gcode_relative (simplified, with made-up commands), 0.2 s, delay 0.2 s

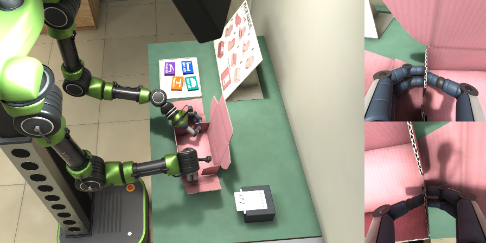R 492 -118 32, 9 -1 -100, 2 -100 1, 0, tips 0 -6 126, 12 8 130, -12 8 129. L 549 109 44, 79 1 -61, 1 -100 0, 0, tips 0 7 127, 12 -8 129, -12 -8 131. Base. Camera 447 -878 1434, 1 59 -80, 100 -6 -3

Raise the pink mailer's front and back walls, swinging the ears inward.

T1 M100 (thumb) 0.0 -0.6 1.0
T1 M100 (index) 0.0 -1.1 -1.2
T2 G91 G1 X-0.3 Y0.2 Z0.9 A0.1 B-2.5 C0.0 S0.0
